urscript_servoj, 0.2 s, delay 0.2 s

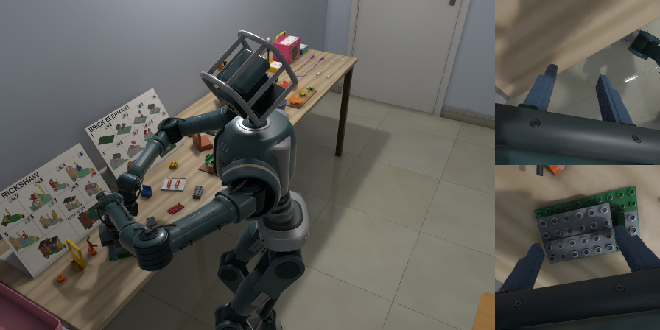R joints 73 10 -90 82 -120 76 -121, 510 34 75, 27 8 -96, 28 -96 0, 89. L joints 93 46 -104 104 89 -79 -16, 448 204 130, -1 2 -100, -96 -27 0, 50. Torso joints 400. Base. Camera 36 1194 1194, 1 -81 -59, -100 0 -2
servoj([1.2798, 0.1699, -1.5706, 1.4268, -2.0961, 1.3285, -2.1099]) # right
rq_move(49) # right
servoj([1.6223, 0.8026, -1.8206, 1.8219, 1.5517, -1.3764, -0.2839]) # left
rq_move(140) # left
set_torso([0.400])
set_base([0.000, 0.000, 0.0000])

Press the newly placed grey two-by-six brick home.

servoj([1.2775, 0.1697, -1.5724, 1.4247, -2.0984, 1.3256, -2.1095]) # right
rq_move(80) # right
set_base([0.000, 0.000, 0.0001])
